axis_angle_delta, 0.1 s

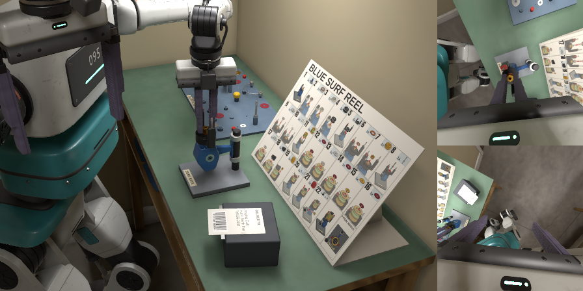R 243 -278 405, 0 0 -100, -63 -78 0, 128. L 335 145 158, -1 1 -100, 93 36 0, 17. Base. Camera 552 -786 757, -16 81 -56, 98 20 1

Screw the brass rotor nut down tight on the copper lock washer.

right position: 0.0 0.0 0.0
left position: 0.1 0.0 0.0; rotation: 0.04 -0.08 1.00 0.3; gripper: 3.2
base: 0.0 0.0 0.0
